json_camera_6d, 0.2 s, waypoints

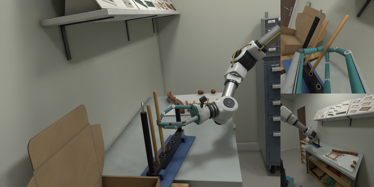R 76 113 1013, -96 19 -22, -25 -21 94, 7, tips 0 -19 200, 4 3 199, -6 3 199. Base. Camera 560, -14 -96 -25
{"arm": {"position": [0.076, 0.113, 1.013], "rotation": [-0.131, -0.959, -0.252, -0.254, -0.213, 0.943], "gripper": 0.007, "thumb": [0.000, -0.019, 0.200], "index": [0.004, 0.003, 0.199], "middle": [-0.006, 0.003, 0.199]}, "base": [0.000, 0.000, 0.000]}

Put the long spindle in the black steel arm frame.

{"arm": {"position": [0.074, 0.113, 1.012], "rotation": [-0.134, -0.958, -0.254, -0.259, -0.213, 0.942], "gripper": 0.000, "thumb": [0.000, -0.007, 0.196], "index": [-0.006, -0.008, 0.194], "middle": [0.005, -0.005, 0.194]}, "base": [0.000, 0.000, 0.000]}
